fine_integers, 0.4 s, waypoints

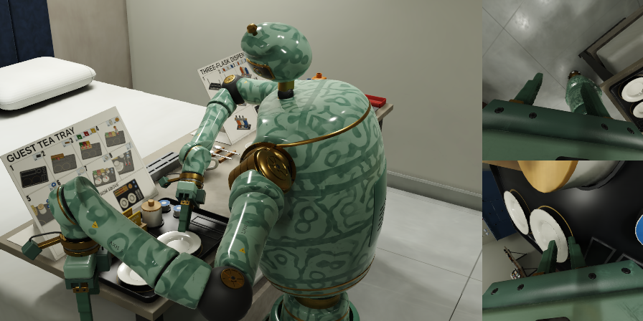R 376 8 28, -10 70 -71, 11 -70 -70, 22. L 329 532 197, 0 0 -100, 38 -93 0, 70. Base. Camera -199 1261 903, 28 -85 -44, -95 -31 0
37648,780,2807,-23568,-1773,620,2176,32874,53174,19737,30795,6036,-2,6988,0,0,0

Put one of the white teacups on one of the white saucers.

38121,-1481,7378,-23706,-2029,555,2176,32879,53165,19740,30796,6037,3,6987,-2,-1,3
